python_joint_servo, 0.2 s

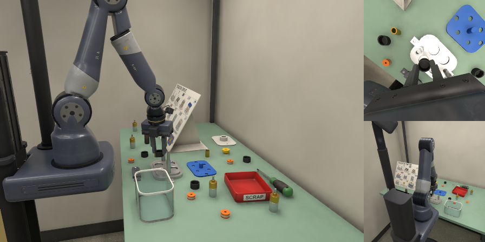R joints -8 27 124 16 24 -66, 346 68 901, 7 13 -99, 87 -50 0, 31. Torso joints 540. Base. Camera 213 -859 1276, 23 94 -27, 97 -23 0
arm.servo_j([-0.146, 0.477, 2.173, 0.285, 0.417, -1.158])
arm.gripper.move(0.031)
torso.move(0.540)
base.move(0.000, 0.000, 0.000)

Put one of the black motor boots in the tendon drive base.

arm.servo_j([-0.152, 0.534, 2.184, 0.335, 0.351, -1.208])
arm.gripper.move(0.000)
